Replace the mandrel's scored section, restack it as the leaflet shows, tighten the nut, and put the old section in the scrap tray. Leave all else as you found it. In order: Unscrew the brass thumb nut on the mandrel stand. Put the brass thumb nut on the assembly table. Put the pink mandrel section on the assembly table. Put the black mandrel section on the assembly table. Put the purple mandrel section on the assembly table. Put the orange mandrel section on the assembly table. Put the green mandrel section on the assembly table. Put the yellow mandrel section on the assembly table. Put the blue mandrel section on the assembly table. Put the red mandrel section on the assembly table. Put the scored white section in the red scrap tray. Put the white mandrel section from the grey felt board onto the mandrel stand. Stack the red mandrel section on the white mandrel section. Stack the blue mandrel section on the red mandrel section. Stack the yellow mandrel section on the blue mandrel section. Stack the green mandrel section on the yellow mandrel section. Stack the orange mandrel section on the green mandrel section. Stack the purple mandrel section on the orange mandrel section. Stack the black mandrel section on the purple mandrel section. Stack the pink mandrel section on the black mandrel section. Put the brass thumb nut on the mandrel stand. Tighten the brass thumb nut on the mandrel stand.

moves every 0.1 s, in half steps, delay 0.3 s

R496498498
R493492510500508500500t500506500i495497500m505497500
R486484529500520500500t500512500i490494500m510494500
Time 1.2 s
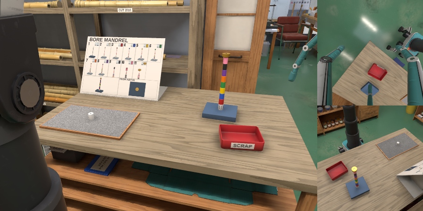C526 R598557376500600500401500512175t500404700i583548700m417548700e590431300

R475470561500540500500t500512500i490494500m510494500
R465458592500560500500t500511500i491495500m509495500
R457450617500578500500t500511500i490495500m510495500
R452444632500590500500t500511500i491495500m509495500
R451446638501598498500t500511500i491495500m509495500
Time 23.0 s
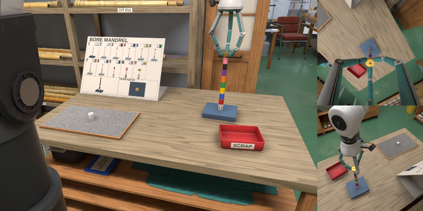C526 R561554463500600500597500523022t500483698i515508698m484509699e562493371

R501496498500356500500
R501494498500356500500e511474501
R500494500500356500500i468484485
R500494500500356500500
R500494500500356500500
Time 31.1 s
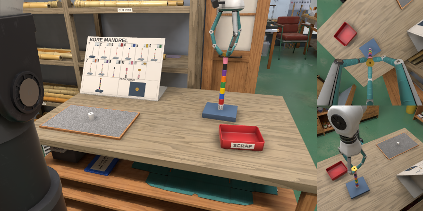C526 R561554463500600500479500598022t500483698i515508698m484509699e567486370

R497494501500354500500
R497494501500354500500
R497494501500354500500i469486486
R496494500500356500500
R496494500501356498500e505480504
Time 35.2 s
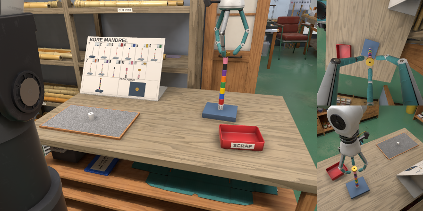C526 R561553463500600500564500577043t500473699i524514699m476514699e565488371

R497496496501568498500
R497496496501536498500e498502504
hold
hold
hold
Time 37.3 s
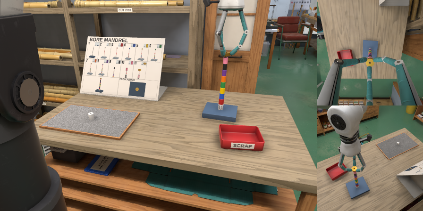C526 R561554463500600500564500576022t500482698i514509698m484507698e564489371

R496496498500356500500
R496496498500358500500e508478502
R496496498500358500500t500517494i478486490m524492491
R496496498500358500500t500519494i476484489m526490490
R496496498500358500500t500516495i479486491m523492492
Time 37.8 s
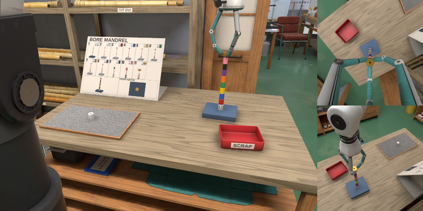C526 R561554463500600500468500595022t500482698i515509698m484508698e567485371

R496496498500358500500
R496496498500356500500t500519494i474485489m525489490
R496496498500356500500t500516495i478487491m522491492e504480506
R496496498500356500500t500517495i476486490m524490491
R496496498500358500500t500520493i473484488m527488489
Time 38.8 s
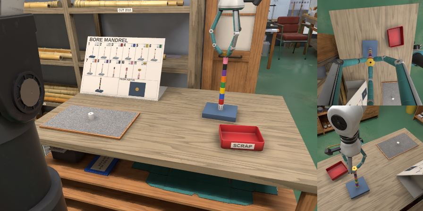C526 R561553463500600500430500429023t500483698i516508699m485510698e569478371

R497496496500434500500
R499496497500466500500
Rt500519494i471483486m528486488
Rt500514496i476487490m522490492
hold
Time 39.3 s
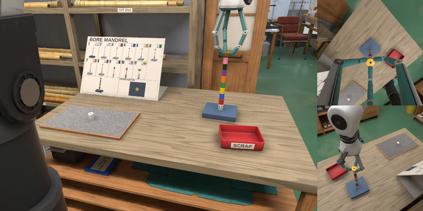C526 R561553463500600500498500400022t500483697i516509699m485509698e570477371

hold
R497496496500506500500t500508498i488493496m512495496
R497496496500510500500t500501500i500499500m501500500
R497496496500512500500t500499500i501500500m499500500
R497498496500510500500t500499500i501501500m499501500
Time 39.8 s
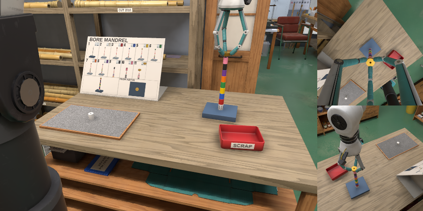C526 R561553463500600500500500400023t500483698i516509699m485510698e570477371

Rt500499500i501501500m499501500
R496498498500504500500t500498500i502501500m498501500
R496498498t500493500i505503500m495503500
Rt500493500i505503500m495503500
Rm496502500
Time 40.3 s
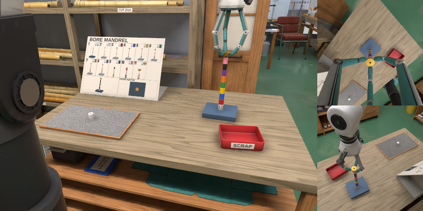C526 R561553463500600500494500400029t500480699i518510699m482511699e570477371

Rt500499500
Rt500500501i501501500
hold
R497498496501498498500t500503500i495498500m504497500
R497498496501492498500t500509500i491495500m509495500
R499498497500490500500t500503499i497498499m503498499
R498496499500490500500t500512497i487492496m513492496
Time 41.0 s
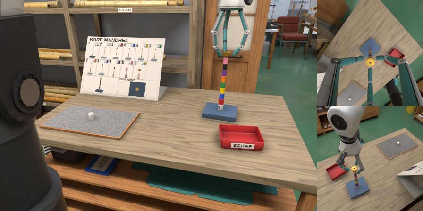C526 R561553463500600500493500400042t500473699i524514699m477514699e570477371

Rt500503501i497498501m502498501
R496496498500496500500t500498501i500500501m500500501
R497496496500496500500t500508497i487492495m513493495
R497498496500496500500t500519492i474485488m526485488e500496500
R498490499t500525490i468482484m531482485e501488503
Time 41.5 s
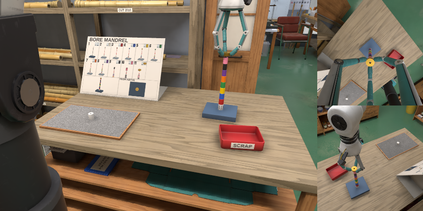C526 R561553463500600500499500400026t500480700i517510700m483510699e570477371

R496478498t500523491m530483486e503486499
R497472496t500521492i469481485m531484486
Ri469480485
R499486497
hold
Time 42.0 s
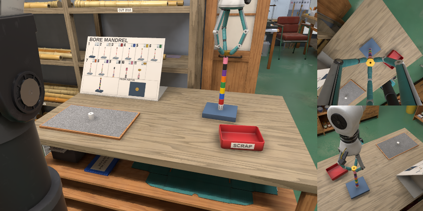C526 R561552463500600500501500400022t500483697i515510699m484508698e570475371

hold
hold
R490478493500506500500t500519493i472481486m530486487
R480462486500518500500t500516495i475483488m527488489
R461460470501542498500t500515495i477485489m524490490
R439476452501568498500t500514496i478486490m522490491
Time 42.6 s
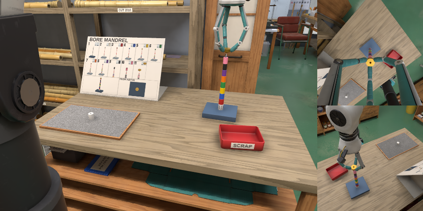C526 R561550463500600500501500400022t500483697i515510699m485508698e570474371

R417506438500594500500t500513497i478487491m521490492
R404532427500610500500t500512497i478488491m519490493
R401566425499618502500i479489491m518491493
R402592426499618502500t500512496
R405612430499616502500
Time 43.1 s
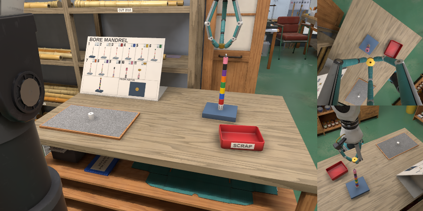C526 R553546457501600500468501405023t500482698i517509699m486509698e574475367

R407620431500614500500m517492494e491564473
R409624431500614500500t500511497i479490492
R409622431500614500500
R409624431499614502500
R410622434502612501500
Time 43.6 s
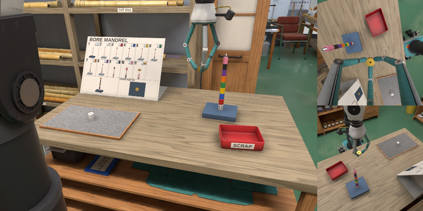C526 R533564442500600500408500460023t500482698i516509699m485509698e574486360

R419620438500602500500
R427618445502588501500
R447614459500564500500
R465610472502540501500
R481590484
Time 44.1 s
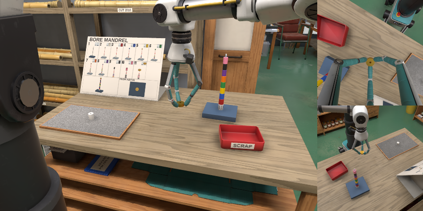C526 R515591429500600500407500538023t500482698i516509699m485509698e568503355

R491566491
R495536496
hold
hold
hold
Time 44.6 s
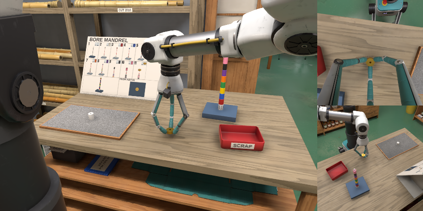C526 R508611423499600500423500563023t500482698i516509699m485509698e560515351

hold
hold
hold
R500498500
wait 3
R498500499499506497500t500508497i484492494m513495495
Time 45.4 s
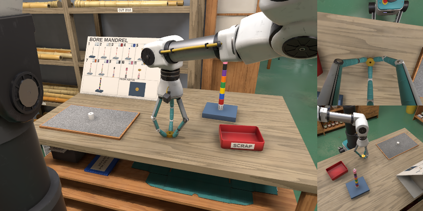C526 R508614423499600500422499563023t500482698i516509699m485509698e559516351

R498502499499510497500t500503499i495497498m505498498
Rt500499500i501500500m499500500
R499502497500506500500t500499500i501501500m499500500
R499500497t500498500i501501500m498501500
R499492497t500498500i501501500m498501500
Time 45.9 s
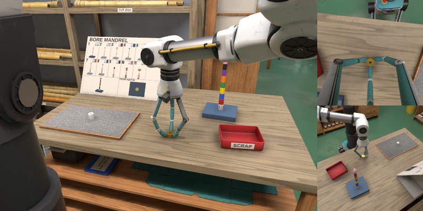C526 R508614423500600500425500566025t500481698i517509699m485510698e559516352

R498466499500498500500t500494500i505503500m495503500
R502432501t500491501i508505501m492505501
R519396511500510500500m492504501e538456505
R541372525500530500500t500496501
R572368544500554500500
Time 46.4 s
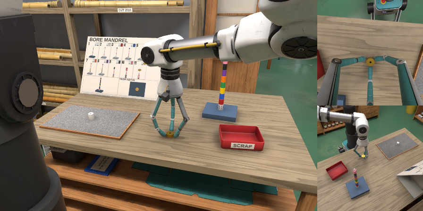C526 R508612423500600500425500566036t500475698i521512699m480512698e559516351

R593374556500574500500t500499500
R606380565500588500500t500499500i501500500
R611382569500592500500
R612382567498594499500
R612382567498594499500
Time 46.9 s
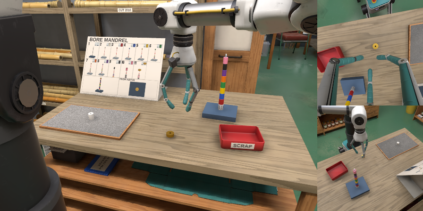C526 R520588431500600500449500586049t500469699i526515700m473515699e567506352

R610384567500592500500
R605390564500588500500
R587406553500574500500
R567426541501558498500e498466532
R538456523501536498500
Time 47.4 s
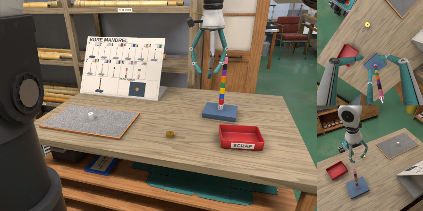C526 R544564445500600500514500599049t500469699i527515700m473515699e570498356

R518476509
hold
hold
hold
hold
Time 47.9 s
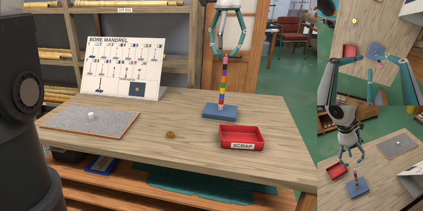C526 R555553452500600500546500589049t500469699i527515700m473515699e570492362

R512504526t500505500i495497500m504498500
R525512550t500511500i490495500m509495500
R531522564t500511500i489494500m510495500
R526526557t500511500i489494500m510494500
R515526534i495497500m505497500
R505522513t500505499i494496498m506497499
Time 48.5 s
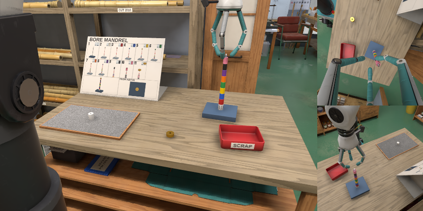C526 R558554457500600500545500589033t500477699i520511700m480512699e568491364

Rt500509497i487493495m512493496
R498506499t500515495i480488492m520489492
Rt500515495i481489492m519489492
hold
hold
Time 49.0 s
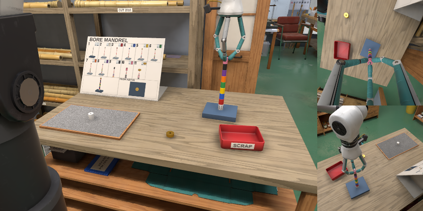C526 R561559463500600500545500589013t500487698i511506698m489506699e563492371

hold
R497496496m517489493
R497490496
R497472496
R497452496
R496432498
R494424495
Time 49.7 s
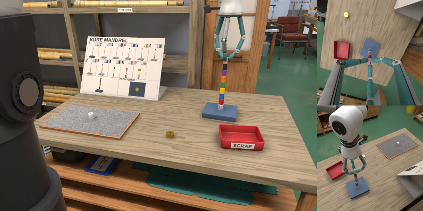C526 R561558463500600500545500589012t500487698i510506698m489506698e563492371

R479426479
R461438457
R439470433e532506458
R424508414
R417554409
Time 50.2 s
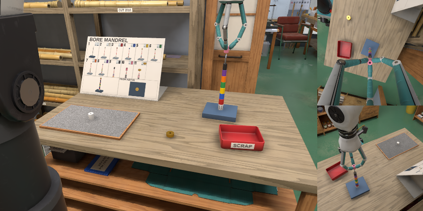C526 R561548463500600501545499589012t500488698i510506698m489506698e565488371

R418588412497500501500i483488492m518489492
R423612416
R426624420
R426628420
R426630420
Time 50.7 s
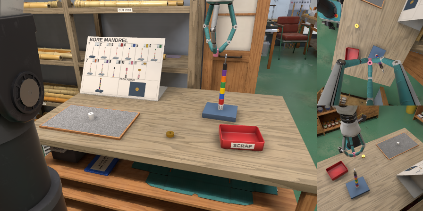C526 R547550447501600501545499589012t500487698i510506698m489506698e571493359

R426628420
R427630420
R432628425e485548453
R437628432e480546459
R454624449e477542469
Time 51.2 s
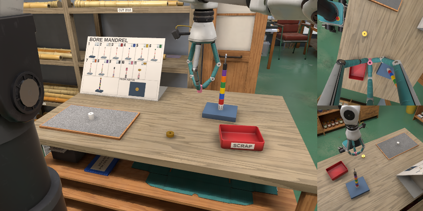C526 R532577431500600500545500589012t500487698i510506698m489506698e570505348

R468616465
R483592481
R491566491
R496536498
hold
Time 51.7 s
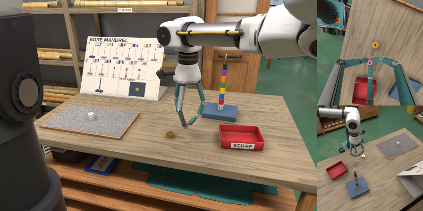C526 R521603418500600499546500589012t500487698i510506698m489506698e565515340

hold
R499500497
hold
hold
R499502497501504498500t500507498i491494497m509494497
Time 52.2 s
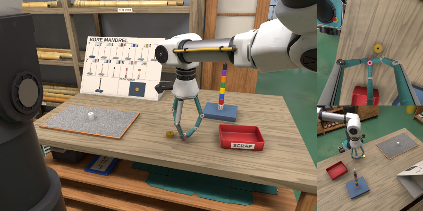C526 R519612417500600500545500589012t500487698i510506698m489506698e563518339

R499504497501508498500t500501500i500500501m500500501
R499504497500510500500t500499500i501500500m499501500
Rt500499500i501501500m499501500
Rt500498499i501501499m499501499
R499490497500500500500t500497500i502501500m498501500
R499462497501496498500t500491500i508505500m492504500
R503426504501494498500t500486501i513508501m487507501
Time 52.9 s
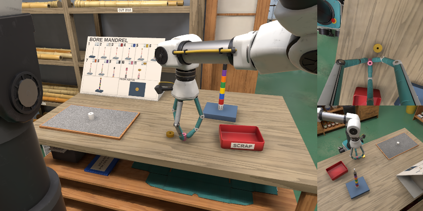C526 R519613417500600500549500587016t500486699i512507699m488507699e562519339

R521390521500494500500
R542370542500494500500t500494501i506504501
R570366567
R585372586m499501500
R598380596i501500500e521438557
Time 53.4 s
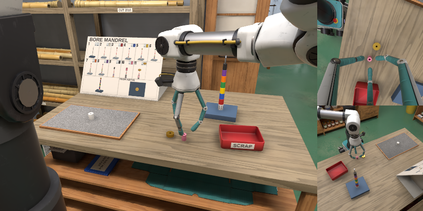C526 R520606417500600500548499588040t500473699i523513699m477513699e565516339

R600384597
R601384598
R596386595
R584400583
R566418565
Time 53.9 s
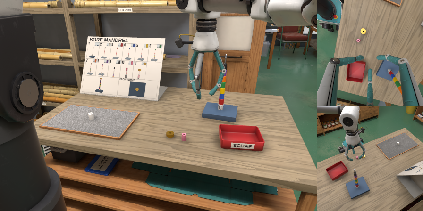C526 R538578435500600500546500589049t500469700i526515700m473515699e570504349

R541448540
hold
hold
hold
hold
